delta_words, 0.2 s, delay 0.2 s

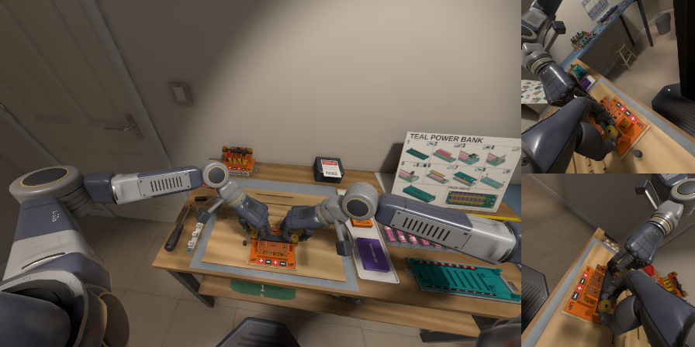R 106 516 251, 0 100 0, -97 0 26, 17, tips 14 30 124, 24 63 125, 6 62 125, -10 43 56, -22 42 51. L -21 517 267, 0 100 0, -92 0 38, 17, tips 15 -32 124, 24 -63 125, 6 -64 125, -10 -42 56, -22 -42 51. Base. Camera 1463, 0 69 72, 100 0 0

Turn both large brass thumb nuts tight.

R right 1 down 1 near 1 cw 31 close 15t502509498i499496499m500497499r500499500l500500500 L right 1 near 2 cw 41 close 15t501488497i499505499m500507498r500500500l501501500 B500500500
